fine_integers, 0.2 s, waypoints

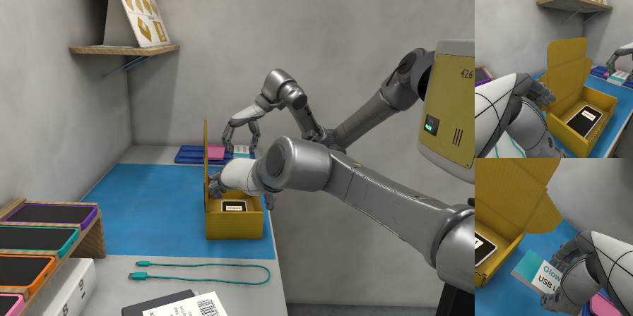R 580 -267 976, 1 -2 -100, 100 6 1, 44, tips 14 20 134, 25 81 135, 6 80 135, -11 80 132. L 567 97 1001, -14 -59 -80, -90 41 -15, 91, tips 10 2 134, 25 -105 135, 7 -105 135, -12 -105 131. Base. Camera 591 745 1316, 0 -94 -34, -100 -1 3
58010,-26673,97595,21393,22727,-179,4379,1364,2043,13390,2458,8054,13537,629,8029,13527,-1127,7965,13151,56734,9683,100078,13602,-22339,6300,9110,993,243,13375,2475,-10466,13545,670,-10508,13483,-1155,-10548,13146,0,0,0

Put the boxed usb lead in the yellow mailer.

57799,-20318,97508,21366,22977,-85,2936,1615,4960,12618,2384,6311,13137,658,7103,13214,-1119,7514,13069,56732,9605,100089,13600,-22342,6316,9213,978,215,13363,2470,-10430,13542,702,-10523,13493,-1152,-10491,13143,-2,7,3
